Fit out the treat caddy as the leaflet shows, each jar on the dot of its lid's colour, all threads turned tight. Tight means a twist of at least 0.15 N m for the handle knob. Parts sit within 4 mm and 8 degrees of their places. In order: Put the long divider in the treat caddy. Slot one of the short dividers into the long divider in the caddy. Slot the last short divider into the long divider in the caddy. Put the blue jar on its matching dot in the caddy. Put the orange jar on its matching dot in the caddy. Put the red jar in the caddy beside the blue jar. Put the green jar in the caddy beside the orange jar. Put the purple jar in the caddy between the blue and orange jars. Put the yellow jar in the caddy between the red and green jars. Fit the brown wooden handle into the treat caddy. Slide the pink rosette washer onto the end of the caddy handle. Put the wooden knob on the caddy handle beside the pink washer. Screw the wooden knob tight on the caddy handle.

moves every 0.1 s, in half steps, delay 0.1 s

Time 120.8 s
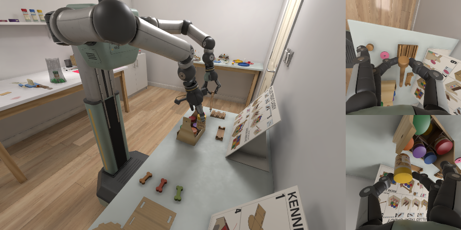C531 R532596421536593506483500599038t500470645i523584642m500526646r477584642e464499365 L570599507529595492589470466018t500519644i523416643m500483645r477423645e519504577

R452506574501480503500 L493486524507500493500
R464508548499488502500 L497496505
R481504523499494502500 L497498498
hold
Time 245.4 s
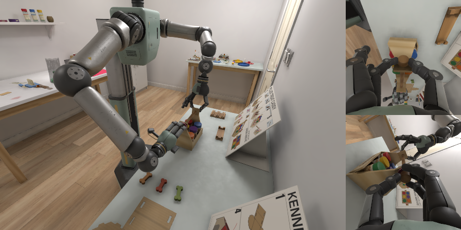C531 R509606400553498585531407478018t500486643i523506642m500522647r477512645e422538368 L535602444487597478586500449018t500518644i523422645m500483646r477423645e550514532

R499494502542500570500
R499494502542500570500
R499494502542500570500t500519492i500498499m500477492r500491497
R501494503542500570500t500521489i500496498m500475491r500489496
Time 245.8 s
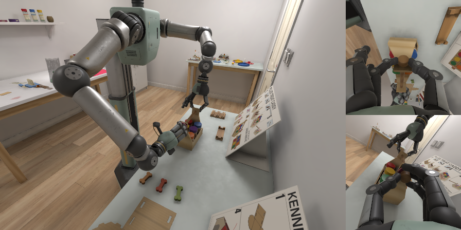C531 R509605400554499584571446454018t500486643i523506643m500522647r477511645e421539369 L535602444487597478586500449018t500518644i523422645m500483646r477423645e550514532

R502496501542500570500t500524487i500495497m500474490r500488495
R502496501540500569500m500473489
R502496501540500569500t500524487m500472489r500487495e507508500
R502498501541500567500
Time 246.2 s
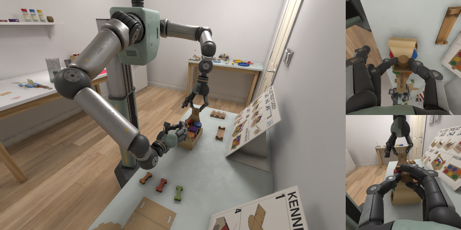C531 R509604399554501584584505446017t500487643i523502641m500522647r477511645e420542370 L535602444487597478586500449018t500518644i523422645m500483646r477423645e550514532

R501500503530500551500
R499500502520500533500
R499500502515500526500
R499500502513498524500
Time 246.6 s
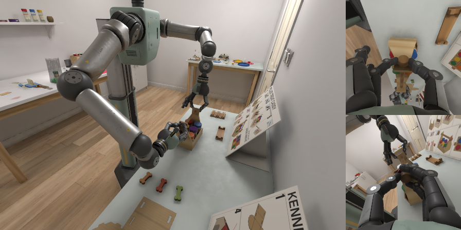C531 R510603399553502585573550453017t500487643i523501640m500522647r477510645e421544371 L535602444487597478586500449018t500518644i523422645m500483645r477423645e550514532

R499498502498500499500 L499498502
R498498503
hold
hold
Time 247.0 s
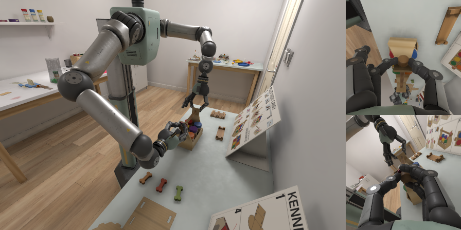C531 R510603399553502584571552453017t500487643i523501640m500522647r477510645e421544371 L535602444487597478586500449018t500518643i523422645m500483646r477423645e550514532

hold
R499498502506500509500
R499498502511500516500t500519492i500502502m500474490r500491497
R499498502512500519500t500518492i500503502r500492497
